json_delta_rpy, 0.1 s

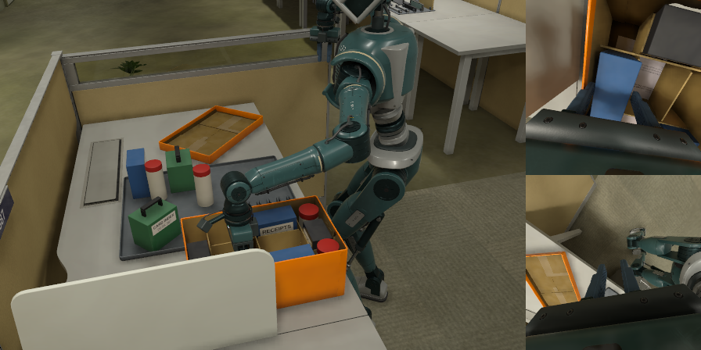R 274 -267 319, 1 0 -100, -100 0 -1, 26. L 184 752 143, -4 9 -100, 58 -81 -9, 65. Base. Camera -233 1536 949, 34 -77 -53, -92 -38 -4

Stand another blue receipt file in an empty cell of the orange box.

{"left": {"position": {"x": 0.0, "y": 0.0, "z": 9.0}, "grip": 0.68}}
